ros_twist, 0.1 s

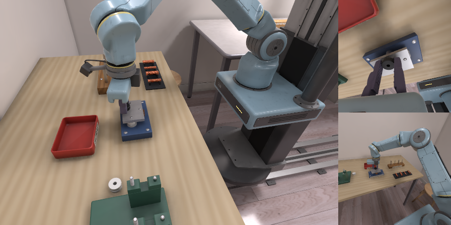R 615 213 65, 1 -1 -100, -20 -98 0, 24. Base. Camera 609 643 384, -20 -74 -64, -97 23 4

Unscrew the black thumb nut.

twist: {linear: {x: 0.023, y: 0.000, z: 0.001}, angular: {x: -0.01, y: 0.00, z: 1.53}}
gripper: {position: 0.016}
cmd_vel: {linear: {x: 0.000, y: 0.000}, angular: {z: 0.00}}
